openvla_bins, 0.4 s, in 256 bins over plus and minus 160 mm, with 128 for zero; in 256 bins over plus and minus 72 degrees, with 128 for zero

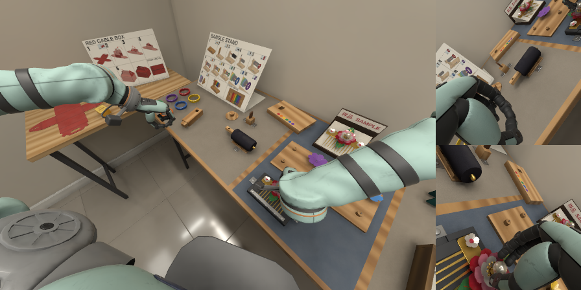R 204 130 463, 6 62 79, 50 -70 51, 20, tips 12 23 105, 20 56 106, 6 55 106. L -169 -59 474, 6 62 78, -86 43 -28, 0, tips 15 -33 90, 17 -42 91, 6 -37 57. Base. Camera 1317, -6 -62 -78

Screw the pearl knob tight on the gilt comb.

128 128 128 128 130 131 0 128 128 128 128 123 128 128 128 128 128 128 128 128 128 128 0 128 128 128 128 128 128 128 128 128 128 128 128
